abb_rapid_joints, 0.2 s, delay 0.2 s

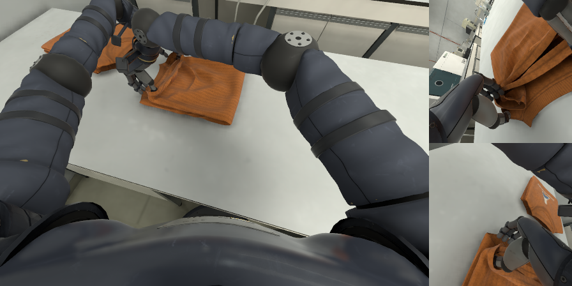R joints 91 -16 -94 54 94 -56 -1, 518 255 37, -3 -10 -99, 32 94 -10, 39, tips 15 20 124, 21 73 125, 4 73 125, -13 73 122, -28 75 109. L joints 79 23 -61 29 110 -81 -104, 719 206 38, 31 -17 -94, 15 98 -12, 39, tips 15 -20 124, 21 -74 126, 4 -73 125, -13 -73 122, -27 -75 109. Torso joints 653. Base. Head 3 62. Camera 115 4 445, 47 3 -88, 5 -100 0
T_ROB_R: MoveAbsJ [90.9,-16.2,-93.8,54.1,93.6,-56.2,-1.4], vmax, fine, tool0;
T_ROB_R: g_MoveTo 38.6;
T_ROB_R: Set_thumb [15.0,19.6,124.3];
T_ROB_R: Set_index [20.7,73.2,125.1];
T_ROB_R: Set_middle [4.0,73.1,124.9];
T_ROB_R: Set_ring [-12.5,73.1,121.8];
T_ROB_R: Set_little [-28.0,75.5,109.5];
T_ROB_L: MoveAbsJ [79.4,22.7,-60.7,28.8,109.6,-81.0,-103.9], vmax, fine, tool0;
T_ROB_L: g_MoveTo 38.5;
T_ROB_L: Set_thumb [15.0,-20.0,124.4];
T_ROB_L: Set_index [21.3,-73.7,125.5];
T_ROB_L: Set_middle [3.8,-73.4,125.3];
T_ROB_L: Set_ring [-12.9,-73.1,122.0];
T_ROB_L: Set_little [-27.4,-75.5,109.4];
Set_torso [652.9];
Set_base [0.0,0.0,0.0];
Set_head [3.1,62.0];

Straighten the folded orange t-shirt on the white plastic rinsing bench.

T_ROB_R: MoveAbsJ [90.9,-14.1,-94.6,57.6,93.4,-51.9,0.0], vmax, fine, tool0;
T_ROB_R: g_MoveTo 37.8;
T_ROB_R: Set_thumb [15.0,20.1,124.4];
T_ROB_R: Set_index [20.7,73.6,124.7];
T_ROB_R: Set_middle [4.2,73.2,124.6];
T_ROB_R: Set_ring [-12.5,73.4,121.7];
T_ROB_R: Set_little [-27.9,75.8,109.5];
T_ROB_L: MoveAbsJ [79.9,22.8,-61.0,29.9,106.9,-80.9,-102.8], vmax, fine, tool0;
T_ROB_L: g_MoveTo 37.7;
T_ROB_L: Set_thumb [14.7,-19.6,124.0];
T_ROB_L: Set_index [21.3,-72.8,125.1];
T_ROB_L: Set_middle [3.8,-73.4,125.2];
T_ROB_L: Set_ring [-12.8,-73.3,122.0];
T_ROB_L: Set_little [-27.3,-76.1,109.6];
Set_head [3.3,61.9];
